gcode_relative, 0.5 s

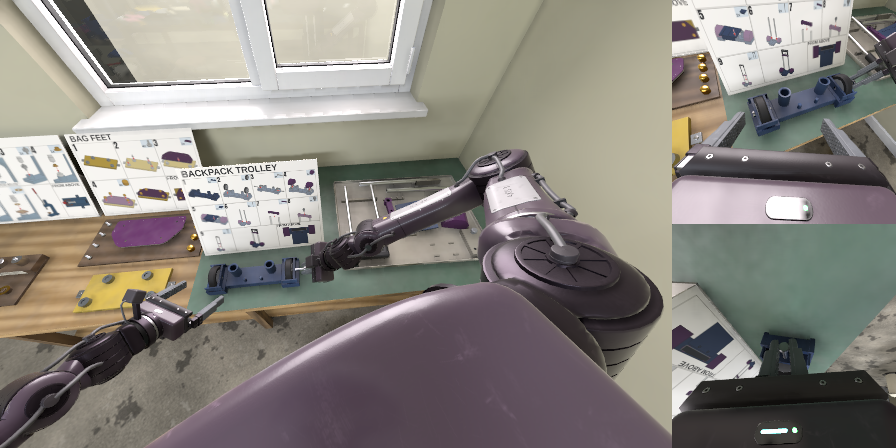R 432 -106 38, 43 43 -79, -88 40 -26, 13. L 465 174 126, 51 -61 -60, -77 -64 0, 110. Base. Head -30 54. Camera 118 -36 710, 51 -29 -81, -50 -87 0

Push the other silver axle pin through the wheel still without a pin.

T1 G91 G1 X5.0 Y11.3 Z-0.1 A0.0 B0.0 C0.0 S0.0
